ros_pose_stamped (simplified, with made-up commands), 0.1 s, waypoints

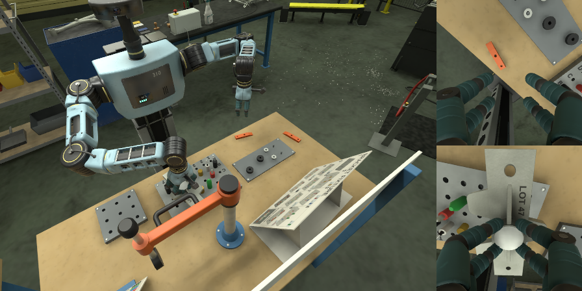R 480 -74 160, -12 -2 -99, 20 -98 0, 14, tips 20 -14 129, 19 15 129, -19 16 129, -19 -17 130. L 316 330 215, 0 0 -100, 71 -70 0, 40, tips 19 28 131, 19 -28 131, -19 -28 131, -19 28 131. Base. Camera 939 -170 862, -58 33 -74, 54 84 -5
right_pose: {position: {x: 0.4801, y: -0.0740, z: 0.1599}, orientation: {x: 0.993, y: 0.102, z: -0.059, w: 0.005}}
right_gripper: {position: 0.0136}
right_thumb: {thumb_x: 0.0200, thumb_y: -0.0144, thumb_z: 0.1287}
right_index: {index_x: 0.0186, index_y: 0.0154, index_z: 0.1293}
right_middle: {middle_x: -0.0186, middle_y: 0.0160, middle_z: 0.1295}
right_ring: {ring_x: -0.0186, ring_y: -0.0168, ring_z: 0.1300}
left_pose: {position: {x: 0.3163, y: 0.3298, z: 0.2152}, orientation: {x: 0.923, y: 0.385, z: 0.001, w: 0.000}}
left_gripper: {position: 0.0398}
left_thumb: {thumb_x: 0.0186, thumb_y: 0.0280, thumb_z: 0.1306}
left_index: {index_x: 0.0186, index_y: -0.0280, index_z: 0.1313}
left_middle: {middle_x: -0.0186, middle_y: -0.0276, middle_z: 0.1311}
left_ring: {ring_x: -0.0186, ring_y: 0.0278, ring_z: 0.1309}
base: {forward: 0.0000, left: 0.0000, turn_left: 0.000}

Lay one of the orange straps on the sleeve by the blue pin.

right_pose: {position: {x: 0.4675, y: -0.0565, z: 0.1602}, orientation: {x: 0.967, y: 0.247, z: -0.058, w: 0.013}}
right_gripper: {position: 0.0006}
right_thumb: {thumb_x: 0.0180, thumb_y: 0.0070, thumb_z: 0.1173}
right_index: {index_x: 0.0206, index_y: -0.0196, index_z: 0.1063}
right_middle: {middle_x: -0.0176, middle_y: -0.0225, middle_z: 0.1020}
right_ring: {ring_x: -0.0176, ring_y: 0.0232, ring_z: 0.1030}
left_pose: {position: {x: 0.3155, y: 0.3294, z: 0.2161}, orientation: {x: 0.923, y: 0.385, z: -0.002, w: 0.002}}
left_thumb: {thumb_x: 0.0186, thumb_y: 0.0286, thumb_z: 0.1305}
left_index: {index_x: 0.0186, index_y: -0.0285, index_z: 0.1311}
left_middle: {middle_x: -0.0186, middle_y: -0.0263, middle_z: 0.1303}
base: {forward: 0.0007, left: -0.0006, turn_left: 0.000}
